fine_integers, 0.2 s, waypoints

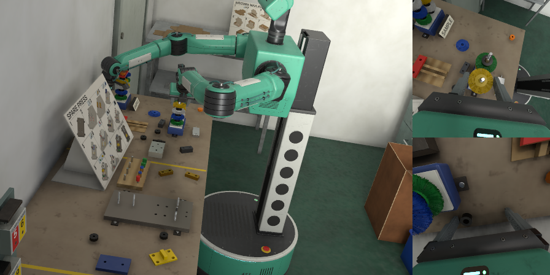R 786 -30 814, 17 -1 -99, 7 100 0, 110. L 429 100 943, 5 -57 -82, -100 -8 0, 57. Base. Camera 488 2007 1771, -9 -89 -46, -99 3 15
78599,-2955,81442,1046,29696,-43,11000,42940,10045,94263,19580,-18022,6216,5688,0,0,0

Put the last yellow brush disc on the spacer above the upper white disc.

78554,-2946,81421,1056,29743,58,7000,42988,10016,94279,19574,-18012,6222,7288,0,21,4
